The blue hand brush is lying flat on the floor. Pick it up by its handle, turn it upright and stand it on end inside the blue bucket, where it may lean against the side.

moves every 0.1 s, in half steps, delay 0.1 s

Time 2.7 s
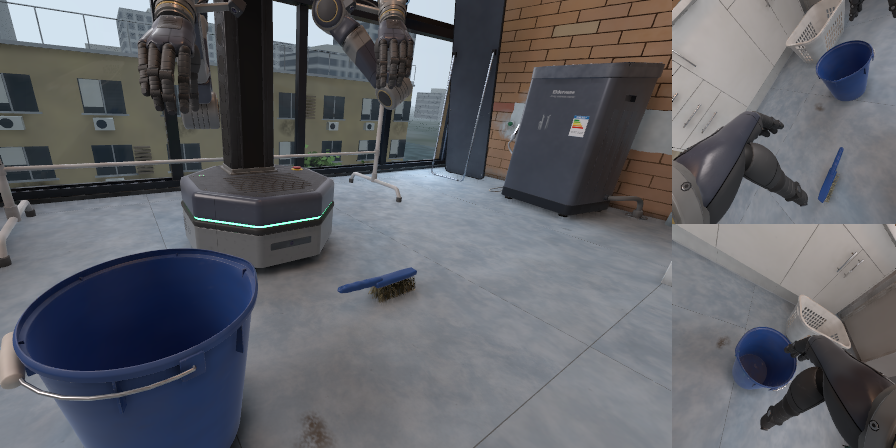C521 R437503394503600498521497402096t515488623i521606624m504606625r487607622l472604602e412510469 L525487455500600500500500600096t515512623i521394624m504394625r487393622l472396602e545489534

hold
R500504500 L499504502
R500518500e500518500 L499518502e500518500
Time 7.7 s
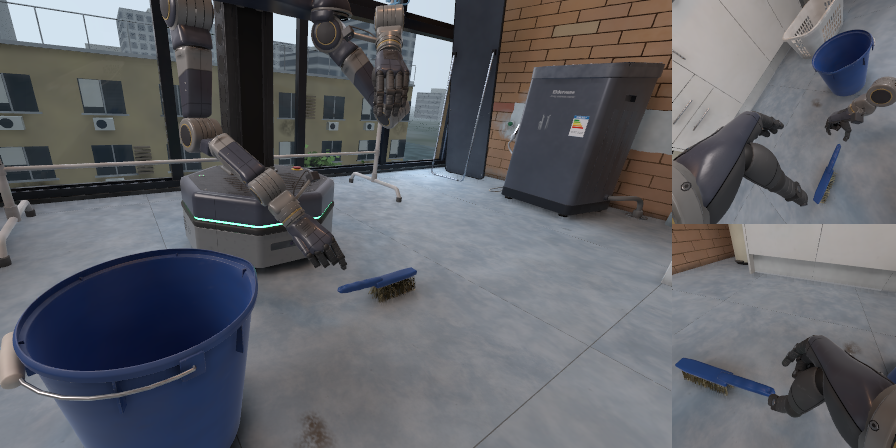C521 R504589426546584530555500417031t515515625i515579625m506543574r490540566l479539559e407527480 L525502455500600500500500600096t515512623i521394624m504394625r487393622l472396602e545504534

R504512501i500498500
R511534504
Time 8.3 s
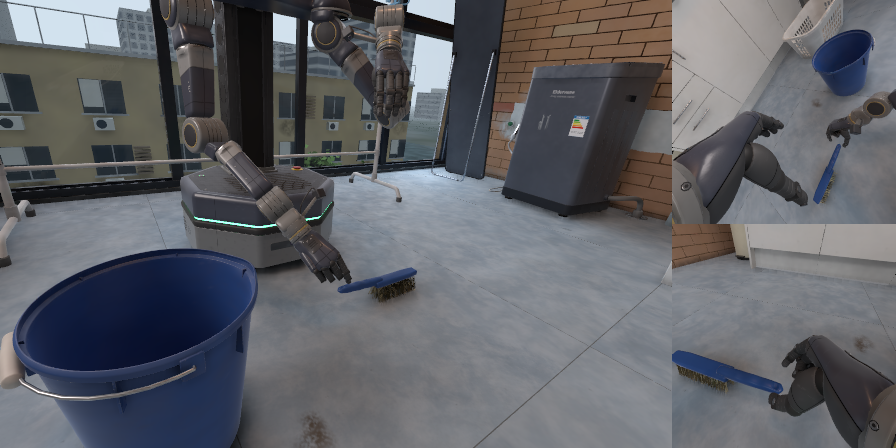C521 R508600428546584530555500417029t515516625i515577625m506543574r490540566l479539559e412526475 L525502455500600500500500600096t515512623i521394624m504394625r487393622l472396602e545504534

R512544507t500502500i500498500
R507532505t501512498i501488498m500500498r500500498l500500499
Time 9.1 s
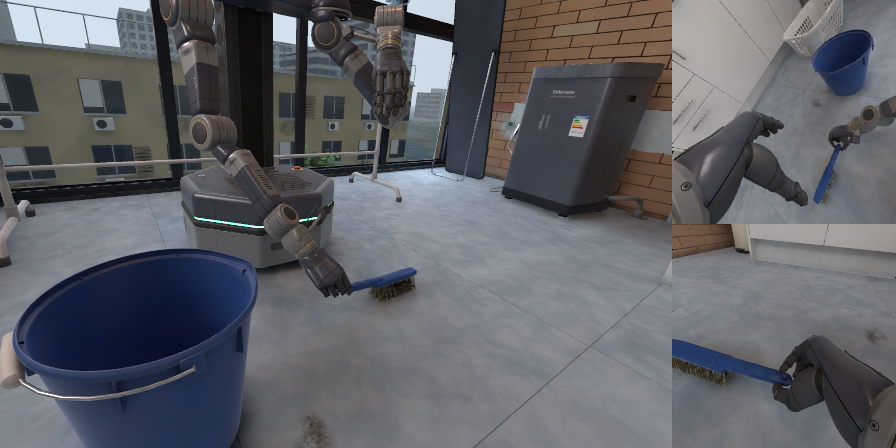C521 R511611429545584530555500417011t515529623i516566624m506543573r490540565l479539558e420524469 L525502455500600500500500600096t515512623i521394624m504394625r487393622l472396602e545504534

Rt503527491i504474491m500500497r500500497l500500497
Rt504537484i506465484l501500497
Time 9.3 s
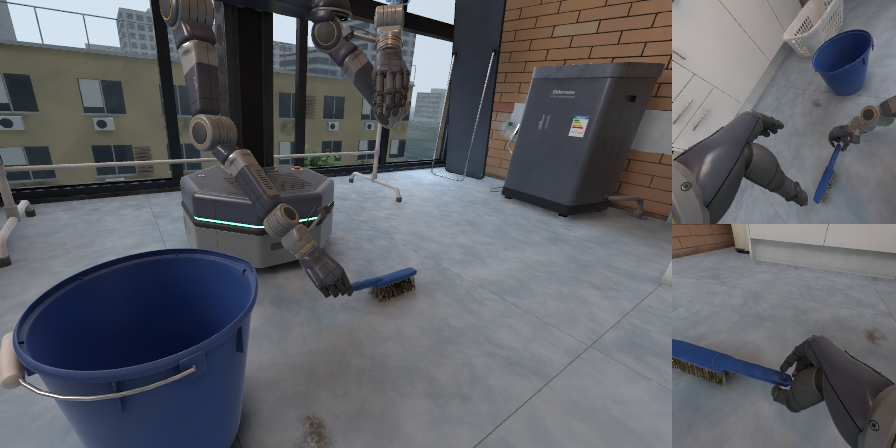C521 R511611429545584530555500417008t515530623i516564624m506543573r490540565l479539559e420524469 L525502455500600500500500600096t515512623i521394624m504394625r487393622l472396602e545504534

Rt500506499i500496499m500500501r500500501l500500501
Rt502519494i502483494m500500499r500501500l500501500
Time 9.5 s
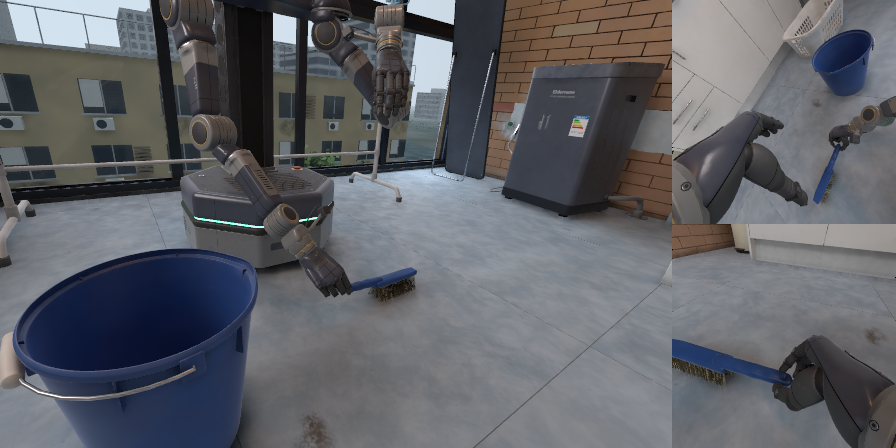C521 R511611430545584530555500417006t515531623i516563624m507543571r490540563l479539557e420524469 L525502455500600500500500600096t515512623i521394624m504394625r487393622l472396602e545504534

Rt504532485i505471486m500500497r500501498l500500498
Rt504534484i505469485m500500497r500500497
Rt504534484i505468484m500500497r500500497l501500498
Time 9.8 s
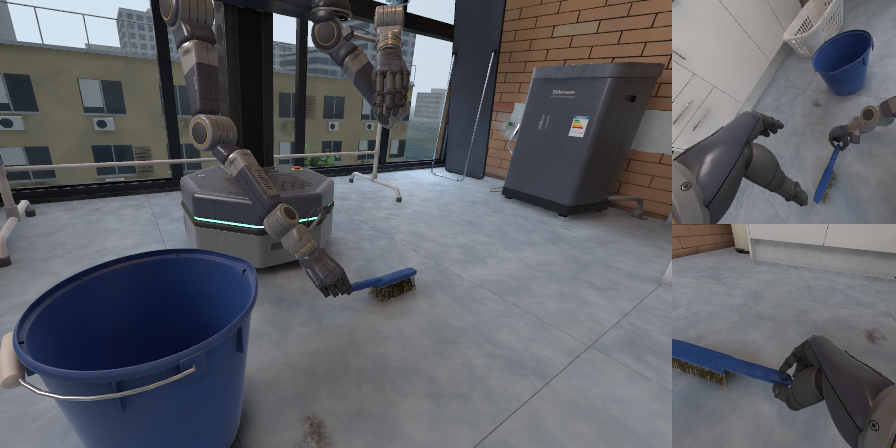C521 R511611429545584530555500417006t515532623i516563624m507543571r490541563l479540557e420524469 L525502455500600500500500600096t515512623i521394624m504394625r487393622l472396602e545504534

Ri506467484m500500497r500500497l501501498
Rm500500497l500501498
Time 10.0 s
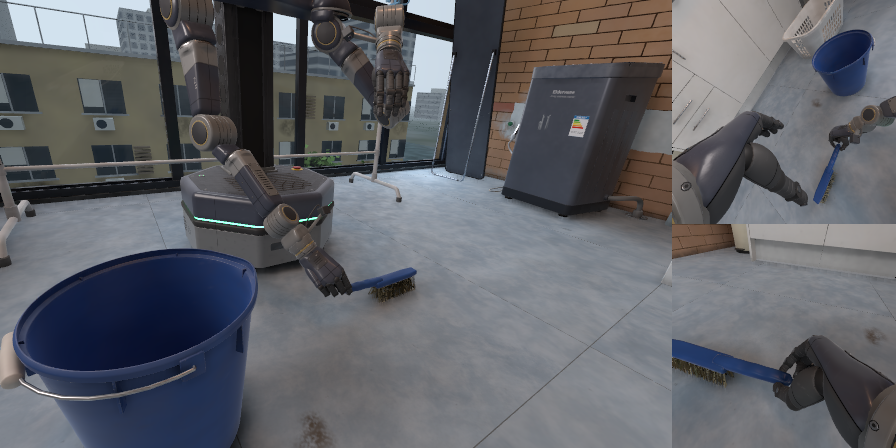C521 R511611429545584530555500417005t515533623i516563624m507543569r490541561l479540555e420524469 L525502455500600500500500600096t515512623i521394624m504394625r487393622l472396602e545504534

Rm500500497r500501497l500500498
Rm500500497l500500498
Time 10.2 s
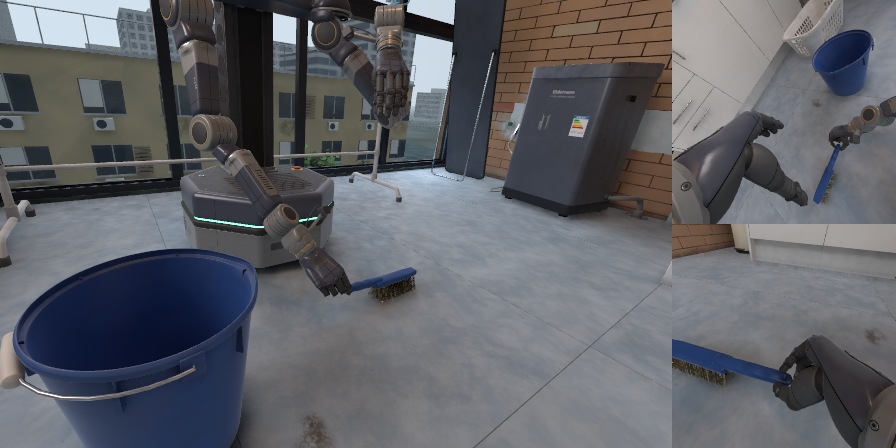C521 R511611429545584530555500417005t515532623i516563624m507543567r490541560l479540554e420524469 L525502455500600500500500600096t515512623i521394624m504394625r487393622l472396602e545504534

hold
R500494500i506468484m500501498r499501498l500501498
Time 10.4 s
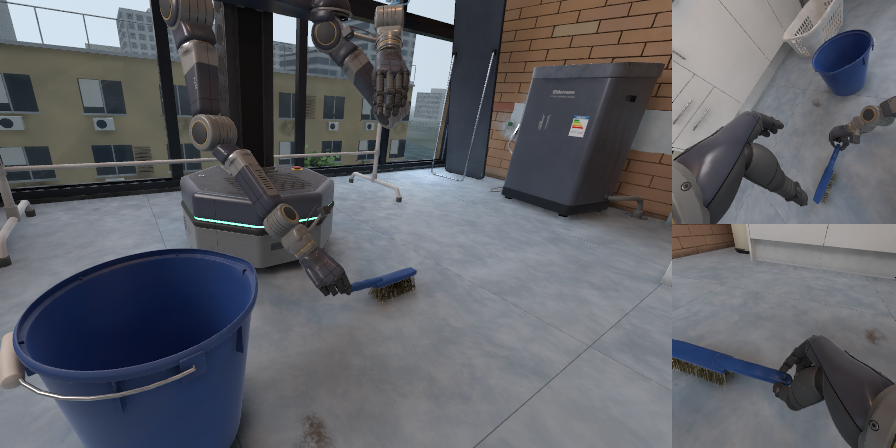C521 R511611429545584530555500417006t515532623i516562624m507543565r490541558l479540553e420524469 L525502455500600500500500600096t515512623i521394624m504394625r487393622l472396602e545504534

R500476500501500496500
R500454500502500494500
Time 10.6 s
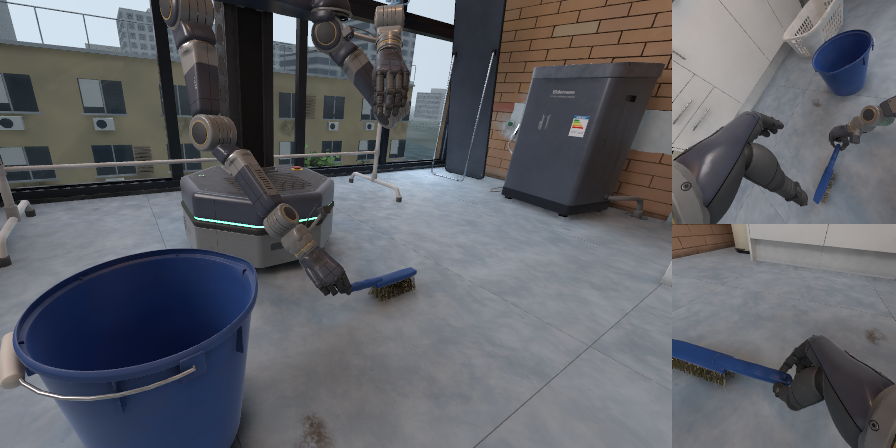C521 R511611430545584530555500417006t515532623i516562624m507544564r490542557l479541552e419524469 L525502455500600500500500600096t515512623i521394624m504394625r487393622l472396602e545504534

R498434499503500493500
R497420497505502493500
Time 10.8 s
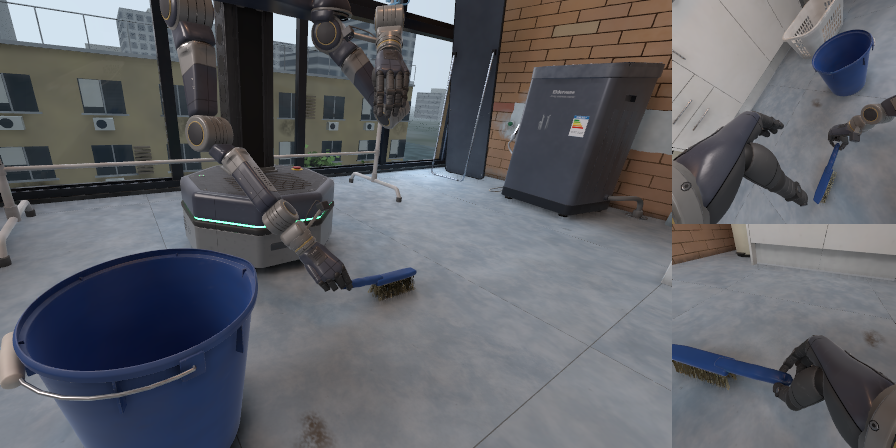C521 R511606430546583531556500417006t515532623i516563624m507544563r490542556l478541551e416525470 L525502455500600500500500600096t515512623i521394624m504394625r487393622l472396602e545504534

R494410493506502491500
R492402493506500491500
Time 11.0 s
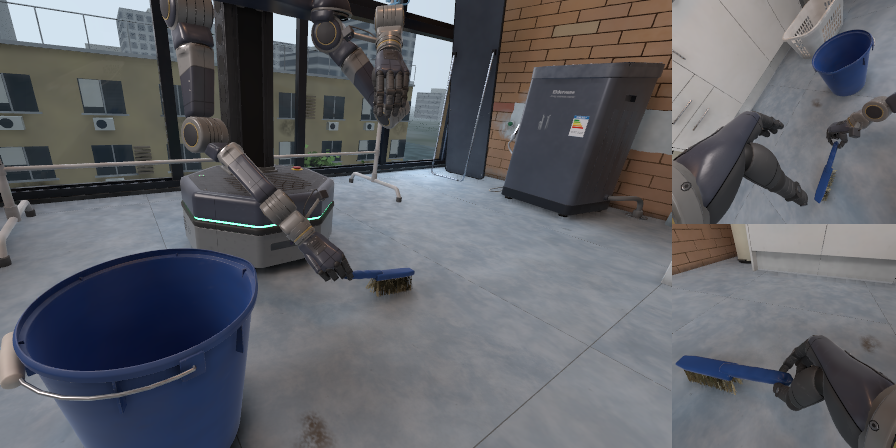C521 R511598429549581532555500417006t514532623i516563624m507544563r490542556l478541551e412526474 L525502455500600500500500600096t515512623i521394624m504394625r487393622l472396602e545504534

R491398490506500491500
R491398486506500491500
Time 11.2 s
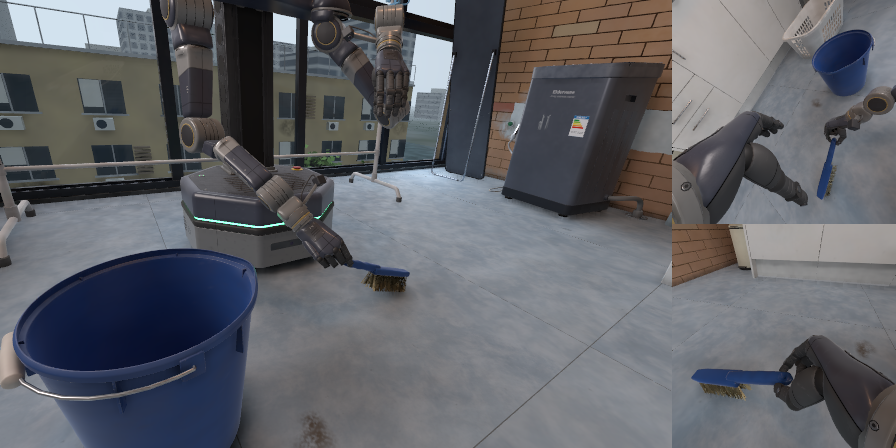C521 R510588429551579533555500416006t514532623i516563624m507544563r490542556l478541551e408527478 L525502455500600500500500600096t515512623i521394624m504394625r487393622l472396602e545504534

R488400482506500490500
R485402479506502491500t508534484m500501500r500501499l500501500
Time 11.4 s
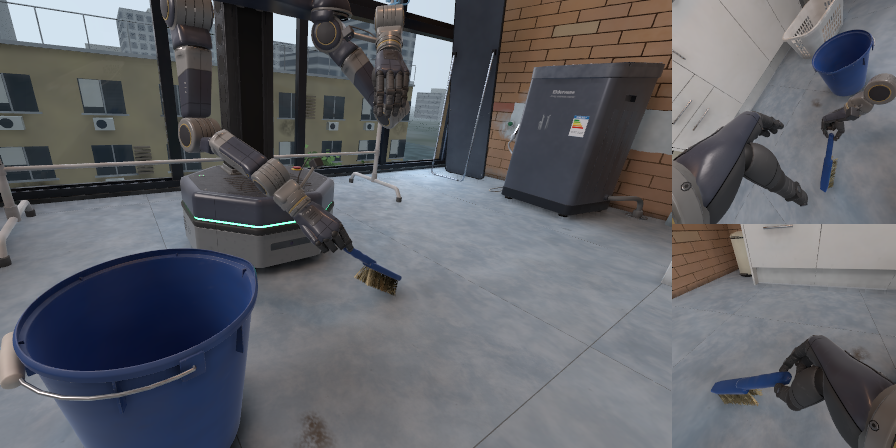C521 R509577427553578534555500416006t513532623i516563624m507544563r490542556l478541551e407527480 L525502455500600500500500600096t515512623i521394624m504394625r487393622l472396602e545504534

R482402476501506496500
R480404473499508502500
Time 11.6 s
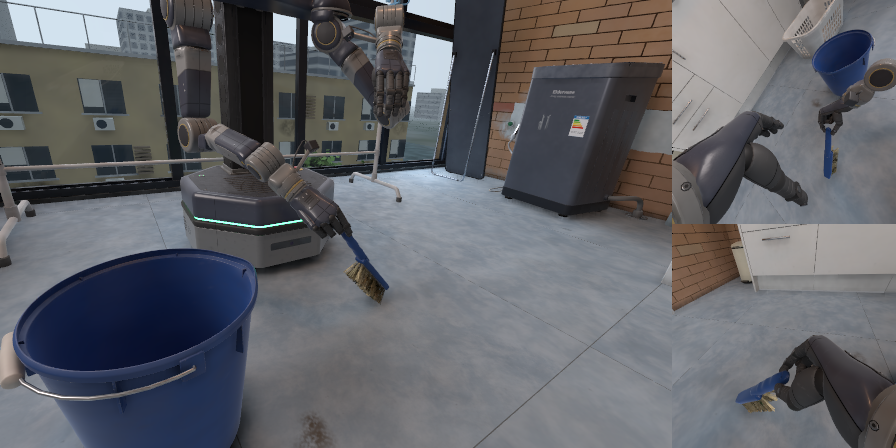C521 R507566425556575535554500416006t513532623i516563624m507544563r490542556l478541551e406527481 L525502455500600500500500600096t515512623i521394624m504394625r487393622l472396602e545504534

R476408467498508506500
R472410461498510506500
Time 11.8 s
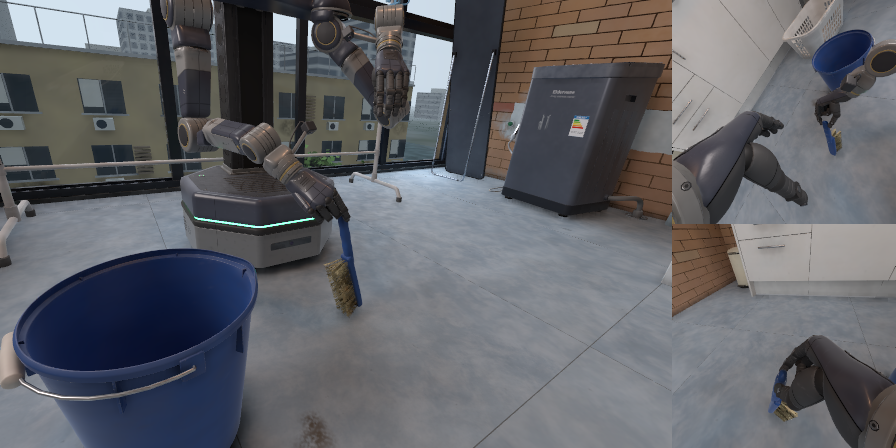C521 R505556422556576533551500414006t513532623i516563624m507545563r490543556l478542551e406527481 L525502455500600500500500600096t515512623i521394624m504394625r487393622l472396602e545504534

R465416456496512505500
R461424451496510505500
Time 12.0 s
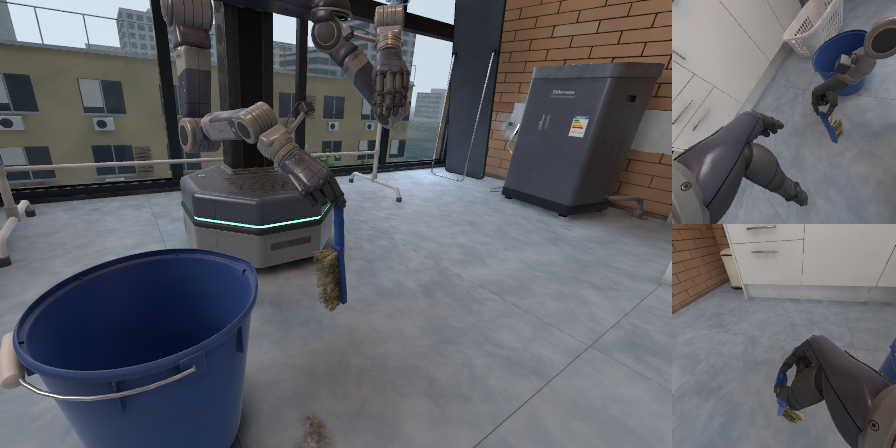C521 R502547418555578530548500412006t513532623i516563624m507545563r490543556l478542551e407527479 L525502455500600500500500600096t515512623i521394624m504394625r487393622l472396602e545504534

R462438449499508504500
R464450454499508502500
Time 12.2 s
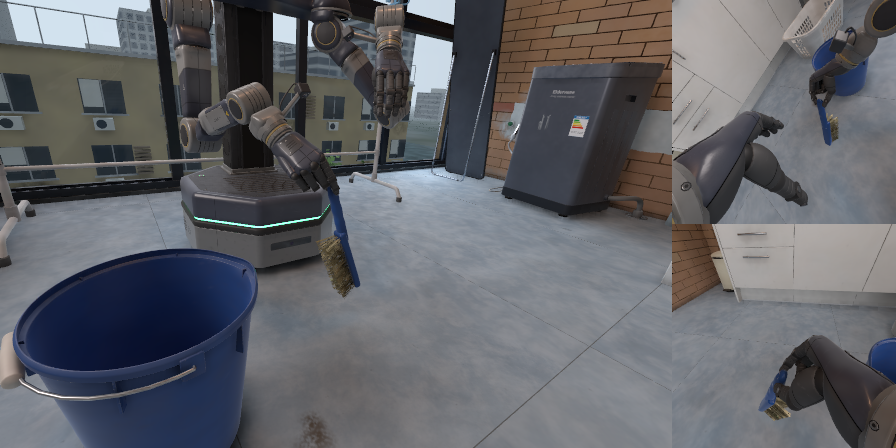C521 R498539412555579526544500410006t514532623i516563624m507545563r490543556l478542551e408527477 L525502455500600500500500600096t515512623i521394624m504394625r487393622l472396602e545504534

R468464460499506502500
R477476470
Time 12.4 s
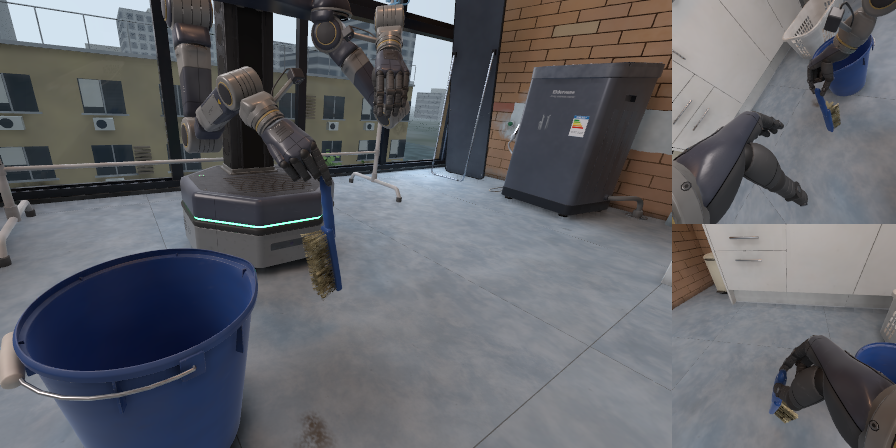C521 R495534408555580525542500409006t514532623i516563624m507545563r490543556l478542551e410526474 L525502455500600500500500600096t515512623i521394624m504394625r487393622l472396602e545504534

R489488485
R495494496500500500500t509534484
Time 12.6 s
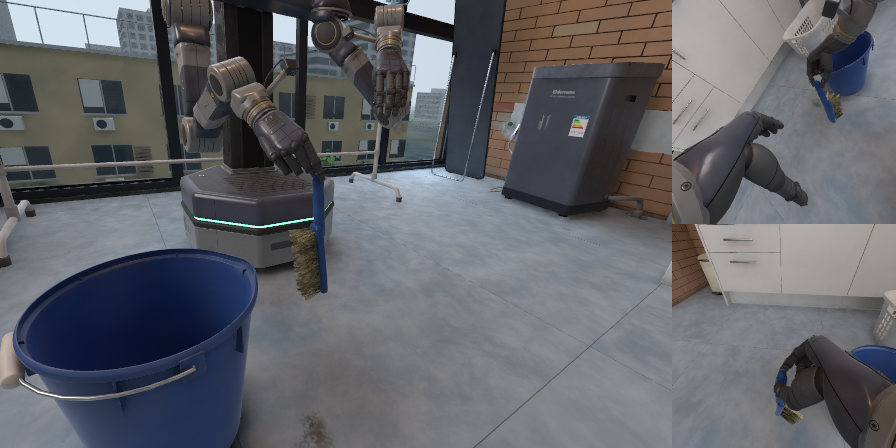C521 R492531404555580524540500408006t513532623i516563624m507545563r490543556l478542551e411526472 L525502455500600500500500600096t515512623i521394624m504394625r487393622l472396602e545504534

hold
hold
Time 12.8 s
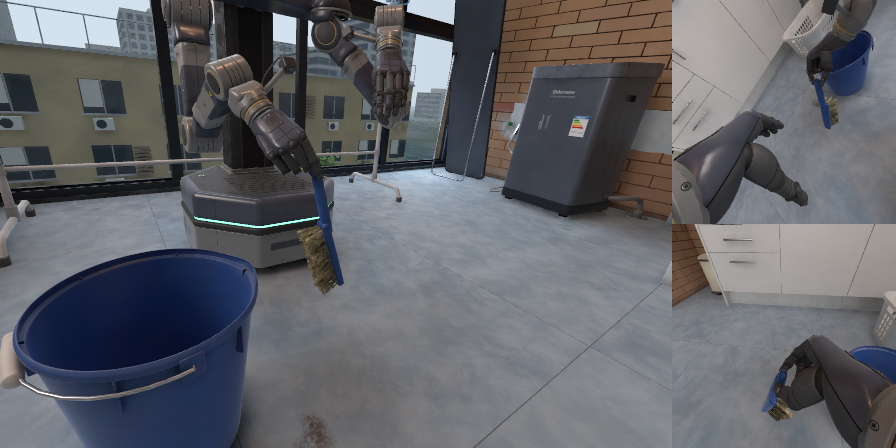C521 R491530403554581524540500408006t514532623i516563624m507545563r490543556l478542551e411525471 L525502455500600500500500600096t515512623i521394624m504394625r487393622l472396602e545504534

R496476494497500503500
R492454488496500505500
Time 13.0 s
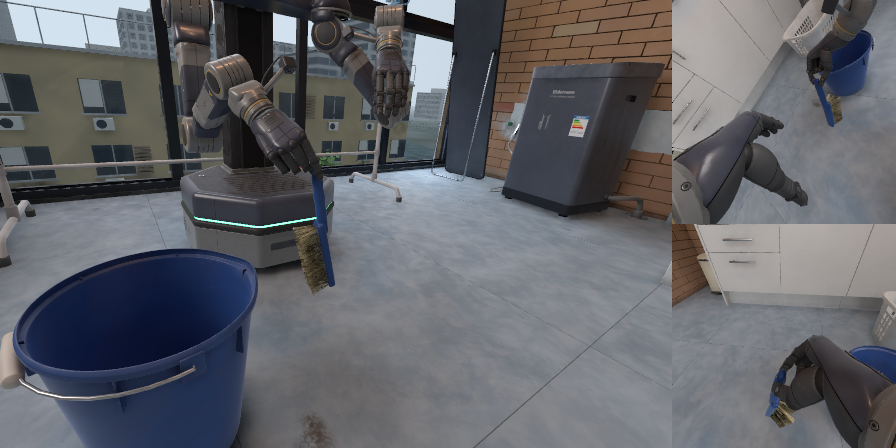C521 R491530403554581524540500408007t517532623i516562624m507545563r490543556l478542551e411525471 L525502455500600500500500600096t515512623i521394624m504394625r487393622l472396602e545504534

R488434482496500509500
R483424476496500511500
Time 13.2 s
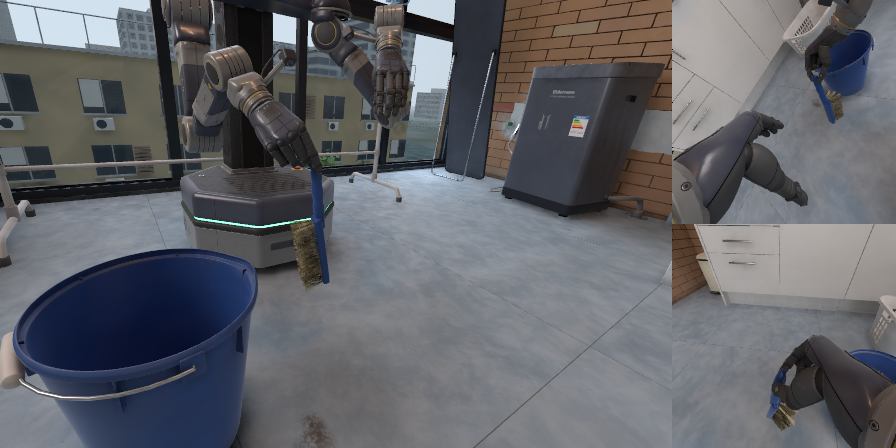C521 R490526401553582522540499408007t517532624i516562624m507545563r490543556l478542551e413525468 L525502455500600500500500600096t515512623i521394624m504394625r487393622l472396602e545504534

R477412470494500515500t504534483
R470408461493500517500
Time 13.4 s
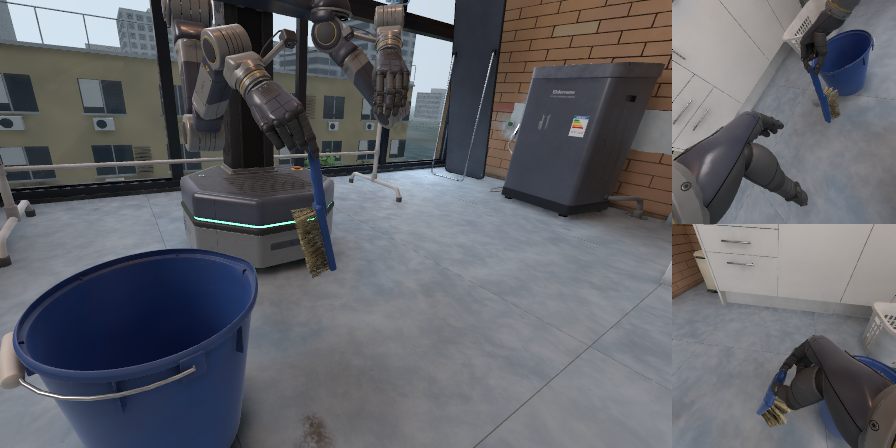C521 R488518399549585521540500408006t518532624i516562624m507545563r490543556l478542551e416523463 L525502455500600500500500600096t515512623i521394624m504394625r487393622l472396602e545504534

R468406455491500518500
R465412452491500518500
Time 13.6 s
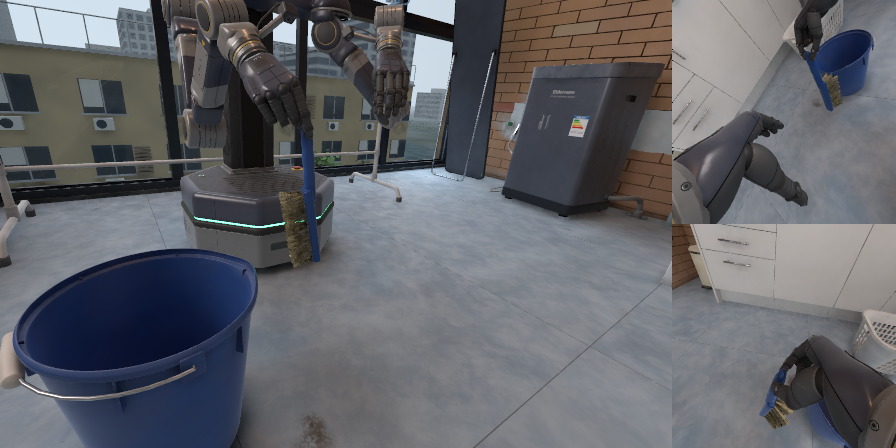C521 R485508395543588519540500408006t518532623i516563624m507545563r490543556l478542551e420519454 L525502455500600500500500600096t515512623i521394624m504394625r487393622l472396602e545504534

R463416447492500520500t502534484
R459422441491500522500
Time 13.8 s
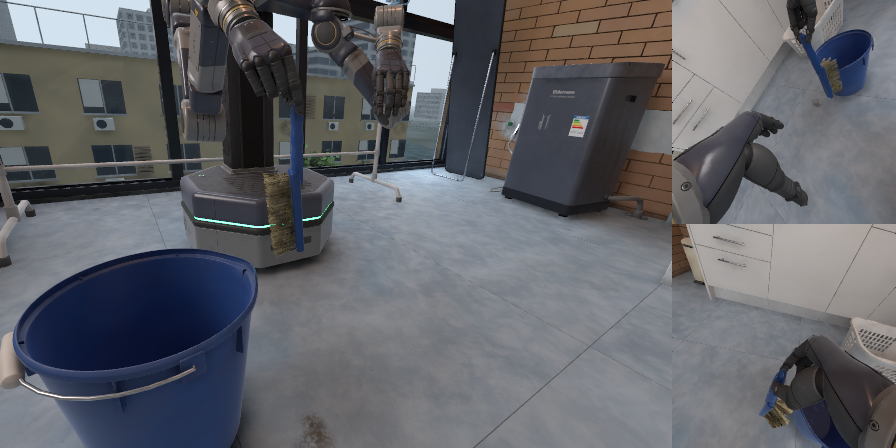C521 R481499389537591516540499408006t518532623i516563624m507545563r490543556l478542551e423513445 L525502455500600500500500600096t515512623i521394624m504394625r487393622l472396602e545504534

R455432435488500525500
R452446432487500527500
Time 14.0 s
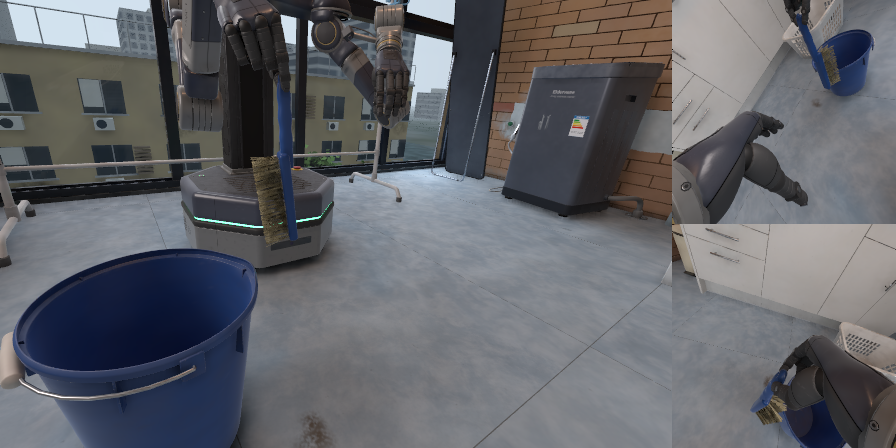C521 R478493384531594514540500408006t518532623i516563624m507545563r490543556l478542551e424506436 L525502455500600500500500600096t515512623i521394624m504394625r487393622l472396602e545504534

R447472426486500529500
R447502426486500531500
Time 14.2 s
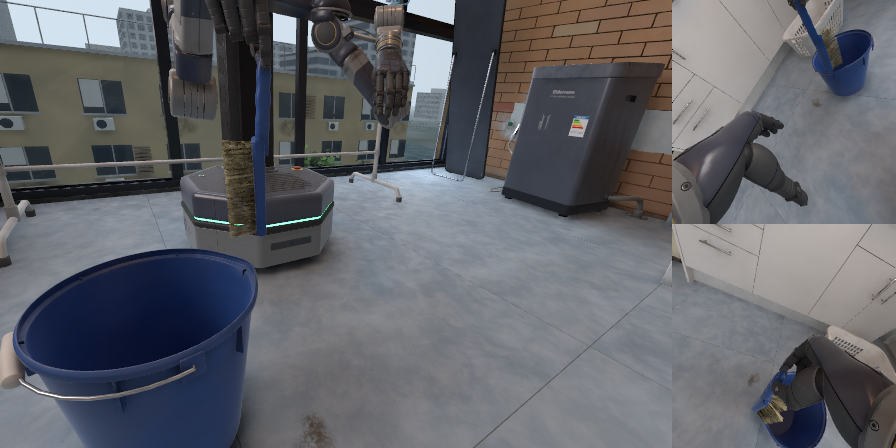C521 R472486377522597509540500408006t517532623i516563624m507545563r490543556l478542551e424499430 L525502455500600500500500600096t515512623i521394624m504394625r487393622l472396602e545504534

R453540434487500527500
R463568447490500520500
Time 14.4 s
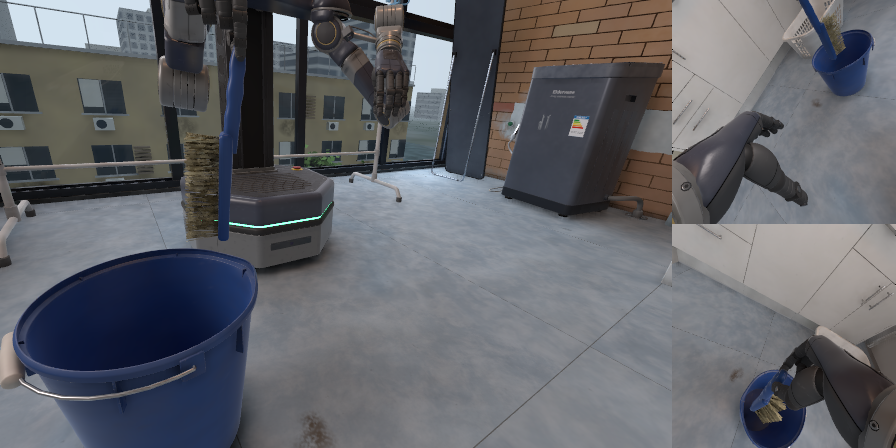C521 R466484368511599505540500408006t517532623i516563624m507545563r490543556l478542551e422495426 L525502455500600500500500600096t515512623i521394624m504394625r487393622l472396602e545504534

R472588461492500514500
R477594470495500509500
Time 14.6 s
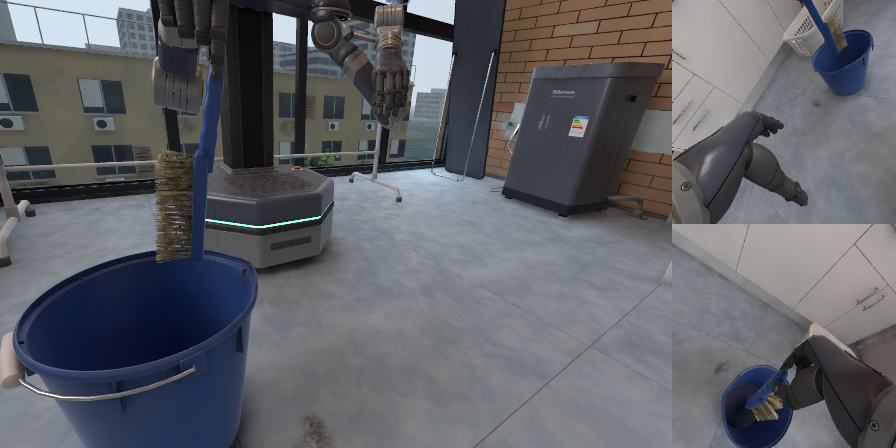C521 R460492360500600500540500408006t518532623i516563624m507545563r490543556l478542551e419497427 L525502455500600500500500600096t515512623i521394624m504394625r487393622l472396602e545504534

R483598478
R487600484t501534484
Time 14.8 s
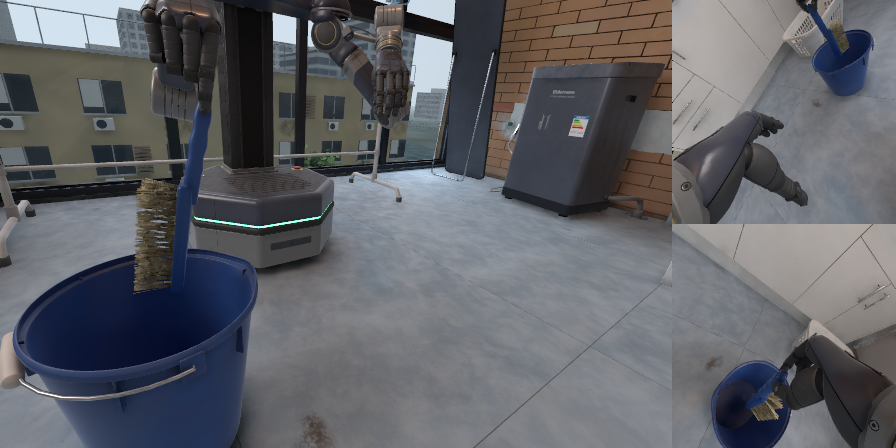C521 R457503356496600498540500408006t518532623i516563624m507545563r490543556l478542551e416502430 L525502455500600500500500600096t515512623i521394624m504394625r487393622l472396602e545504534

R492602488
R493602491
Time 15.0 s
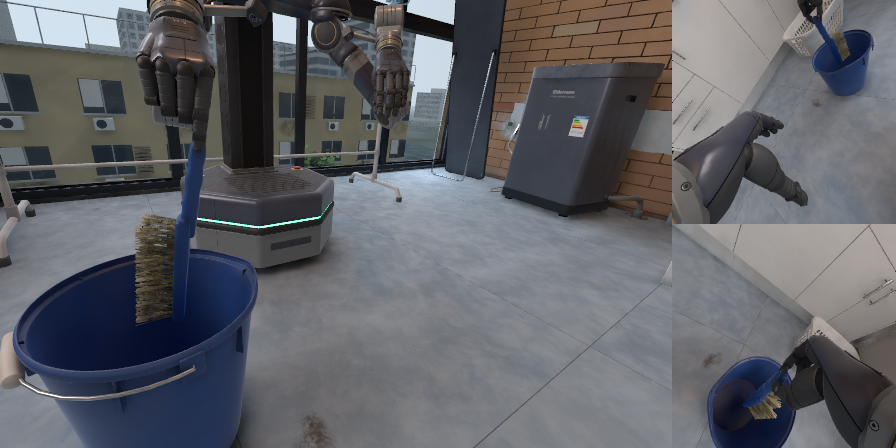C521 R456514354496600498540500408006t517532623i516563624m507545563r490543556l478542551e414506434 L525502455500600500500500600096t515512623i521394624m504394625r487393622l472396602e545504534

R494602493e483528532
R495600496
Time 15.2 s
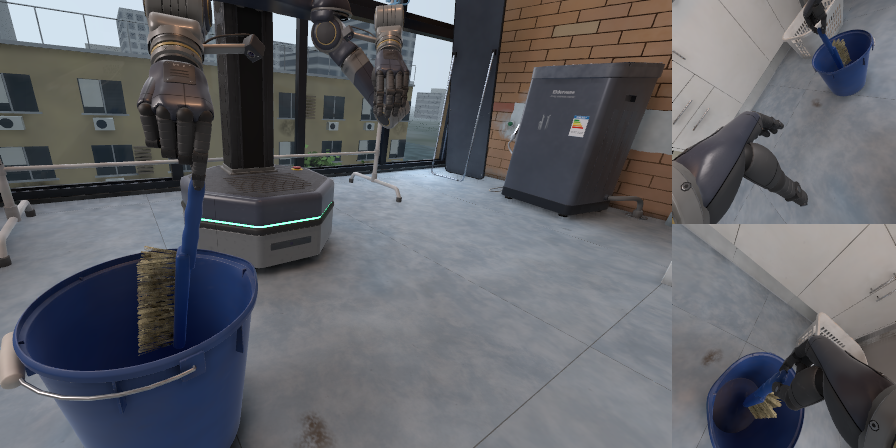C521 R455526353496600498540500408006t517532623i516563624m507545563r490543556l478542551e413510438 L525502455500600500500500600096t515512623i521394624m504394625r487393622l472396602e545504534

R496592499
R498584499
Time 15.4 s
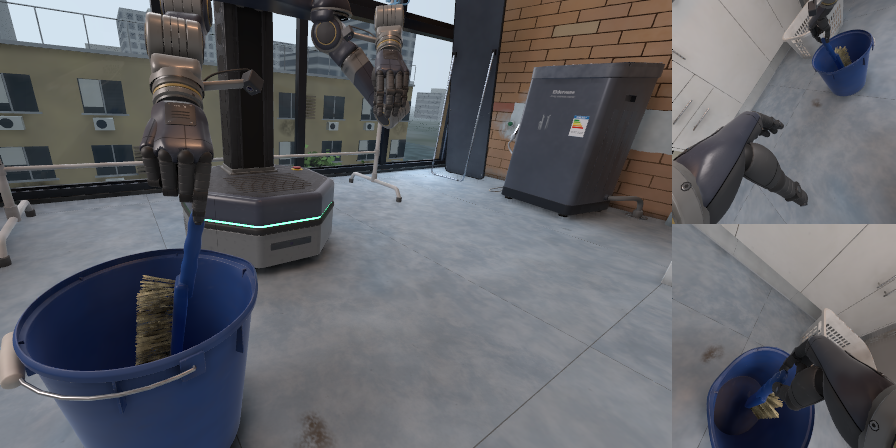C521 R455537352496600498540500408006t516533623i516563624m507545563r490543556l478542551e411513441 L525502455500600500500500600096t515512623i521394624m504394625r487393622l472396602e545504534

R500570500
R500554500
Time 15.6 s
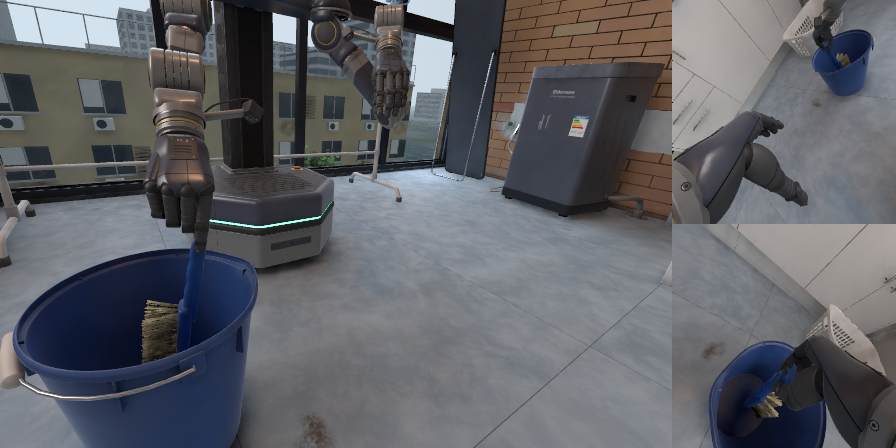C521 R454545352496600498540500408006t516533623i516563624m507545563r490543556l478542551e411515444 L525502455500600500500500600096t515512623i521394624m504394625r487393622l472396602e545504534

R500536500
R499524502
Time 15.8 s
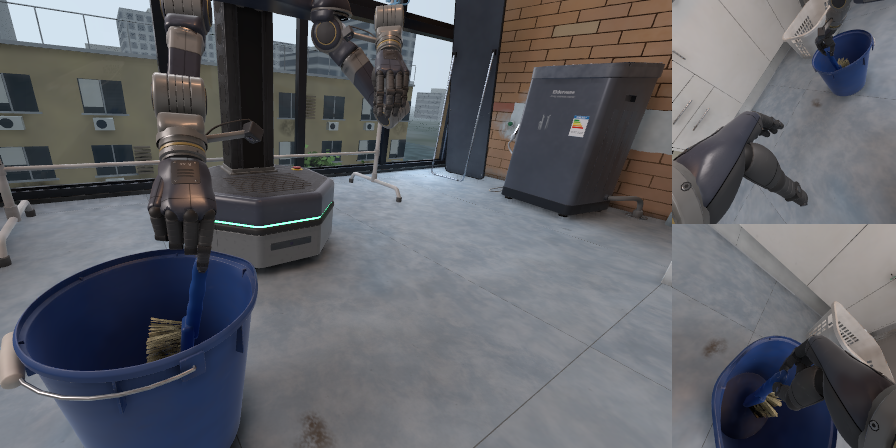C521 R454554352496600498540500408006t516532623i516563624m507545563r490543556l478542551e411515445 L525502455500600500500500600096t515512623i521394624m504394625r487393622l472396602e545504534

R499510502
R500500500
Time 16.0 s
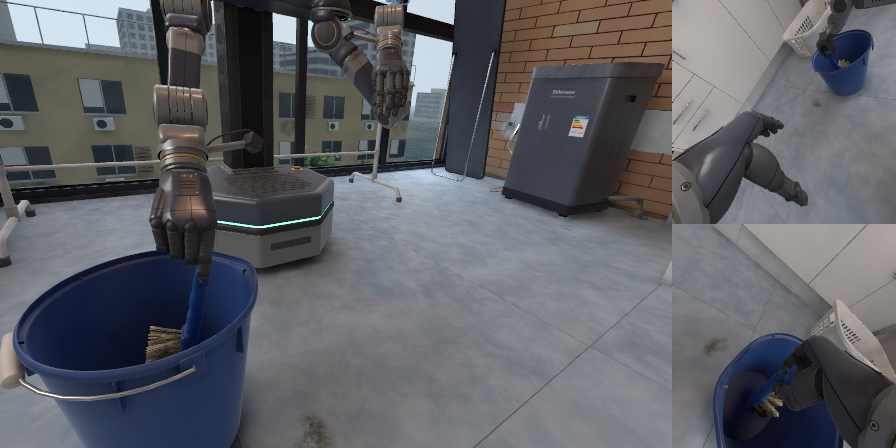C521 R454557352496600498540500408006t516532623i516563624m507545563r490543556l478542551e410516446 L525502455500600500500500600096t515512623i521394624m504394625r487393622l472396602e545504534

hold
hold
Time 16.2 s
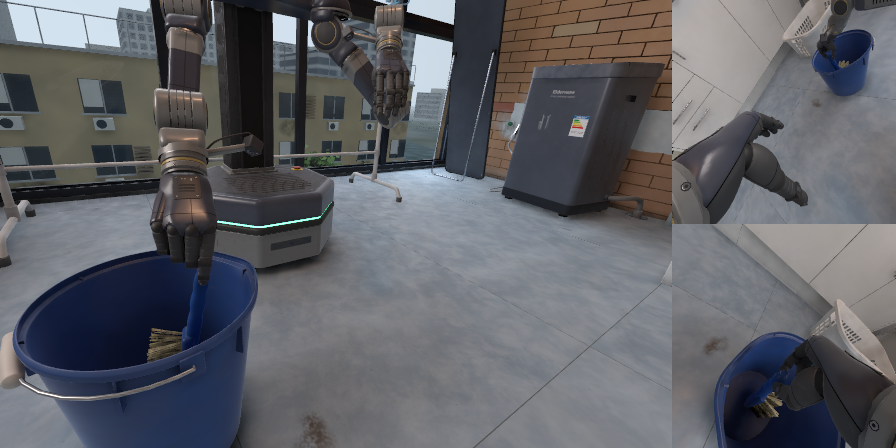C521 R454558352496600498540500408006t516532623i516563624m507545563r490543556l478542551e410516446 L525502455500600500500500600096t515512623i521394624m504394625r487393622l472396602e545504534

hold
hold
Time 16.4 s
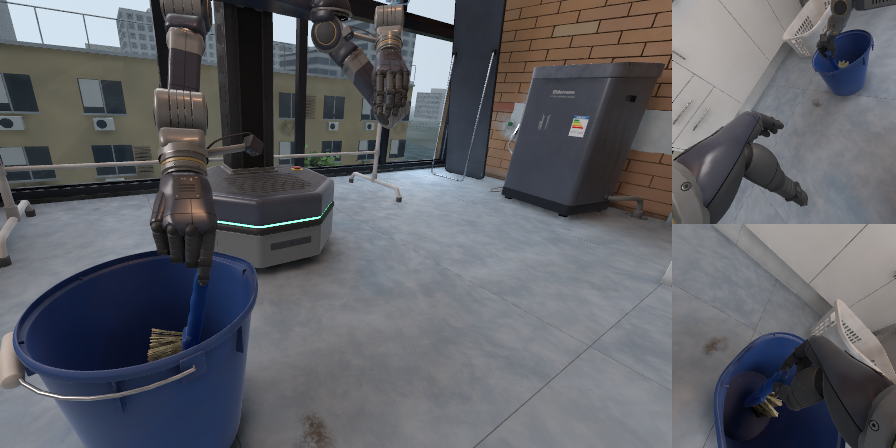C521 R454557352496600498540500408006t516532623i516563624m507545563r490543556l478542551e411516446 L525502455500600500500500600096t515512623i521394624m504394625r487393622l472396602e545504534

R500494500
hold
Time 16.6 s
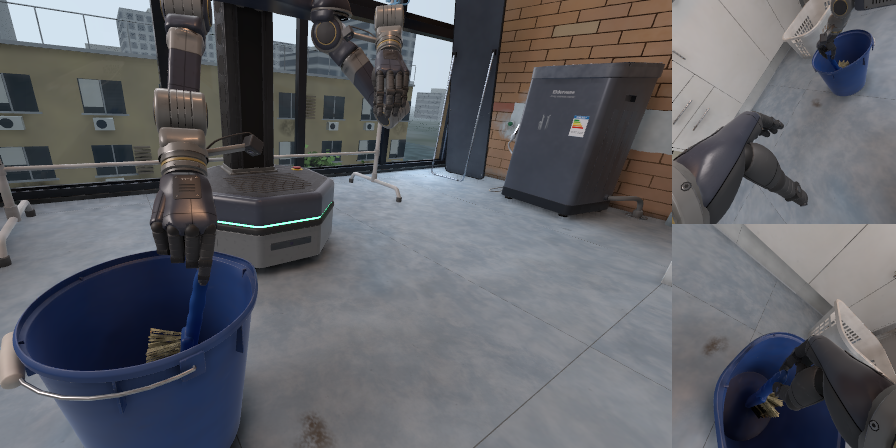C521 R454557352496600498540500408006t516532623i516563624m507545563r490543556l478542551e411516446 L525502455500600500500500600096t515512623i521394624m504394625r487393622l472396602e545504534

hold
R499496502
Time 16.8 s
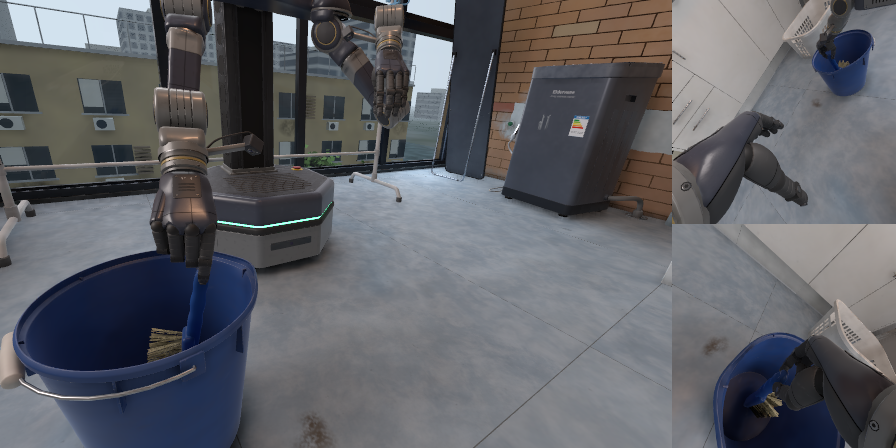C521 R454557352496600498540500408006t516532623i516563624m507545563r490543556l478542551e411516446 L525502455500600500500500600096t515512623i521394624m504394625r487393622l472396602e545504534

hold
hold
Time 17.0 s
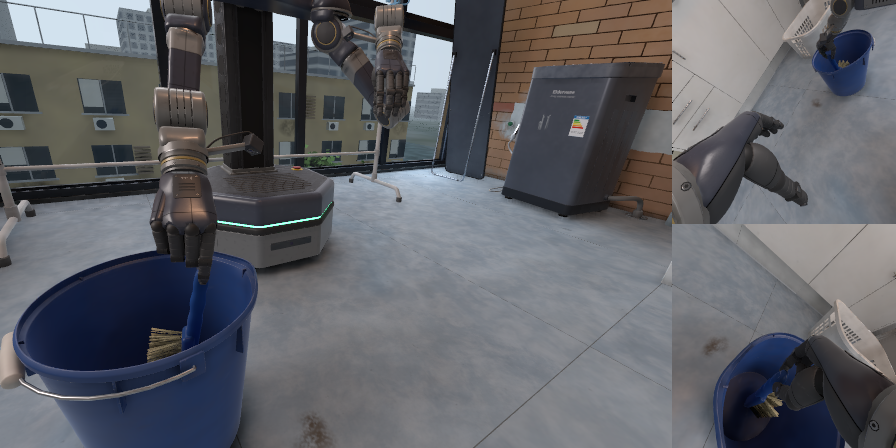C521 R454557352496600498540500408006t516533623i516563624m507545563r490543556l478542551e411516446 L525502455500600500500500600096t515512623i521394624m504394625r487393622l472396602e545504534

R500498500
R503502497
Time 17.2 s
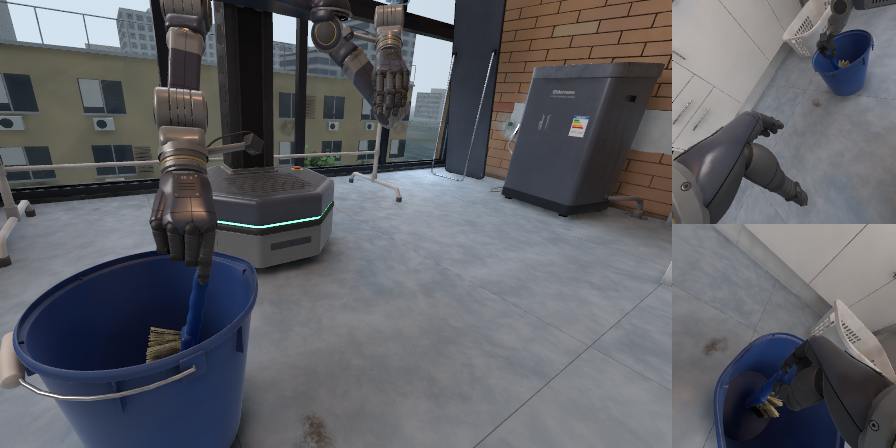C521 R454557352496600498540500408006t516533623i516563624m507545563r490543556l478542551e411516446 L525502455500600500500500600096t515512623i521394624m504394625r487393622l472396602e545504534

R504506495
R504506495
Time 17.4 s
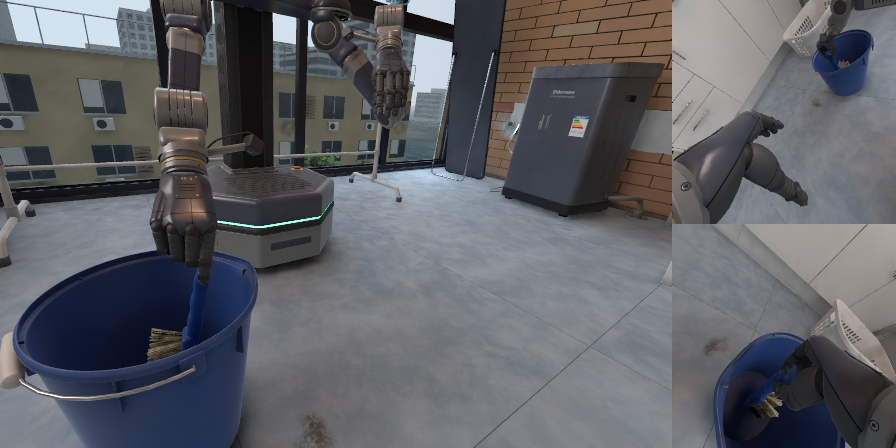C521 R454557352496600498540500408006t516533623i516563624m507545563r490543556l478542551e411516446 L525502455500600500500500600096t515512623i521394624m504394625r487393622l472396602e545504534

R503506497
R505506498
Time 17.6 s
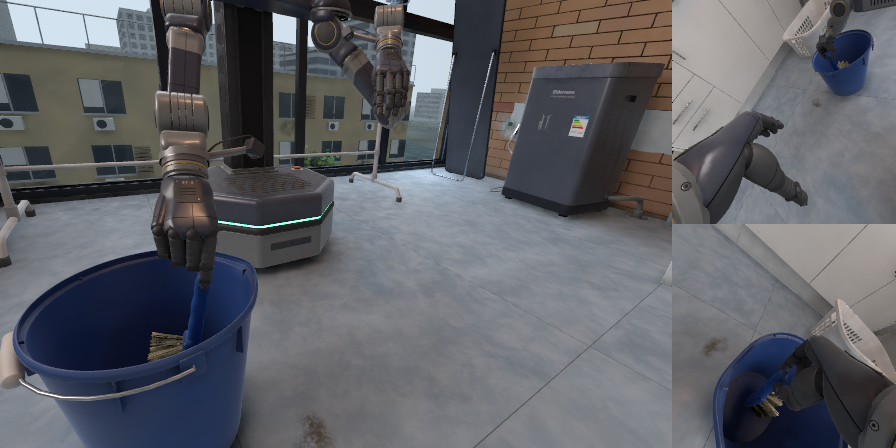C521 R455559351496600498540500408006t516532623i516563624m507545563r490543556l478542551e411515445 L525502455500600500500500600096t515512623i521394624m504394625r487393622l472396602e545504534

R503506497
R501504498
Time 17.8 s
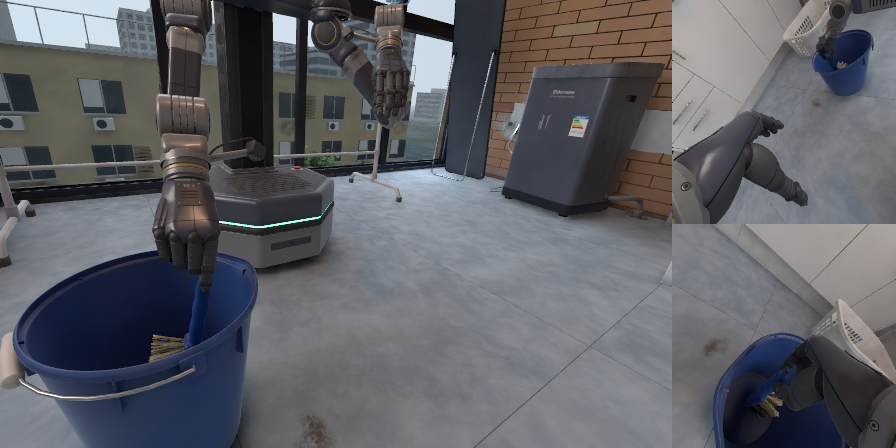C521 R456560351496600498540500408006t516532623i516563624m507545563r490543556l478542551e411515445 L525502455500600500500500600096t515512623i521394624m504394625r487393622l472396602e545504534

R500504500
R500506500
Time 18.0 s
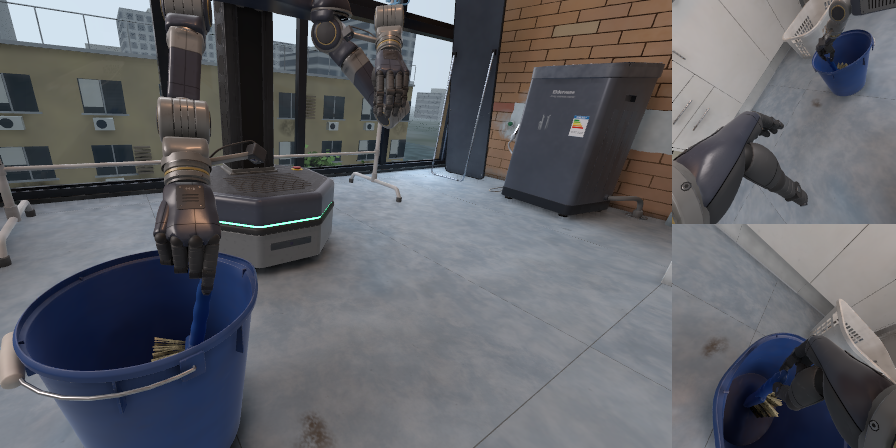C521 R456560350496600498540500408006t516532623i516563624m507545563r490543556l478542551e411515445 L525502455500600500500500600096t515512623i521394624m504394625r487393622l472396602e545504534

R500508500
R500506500
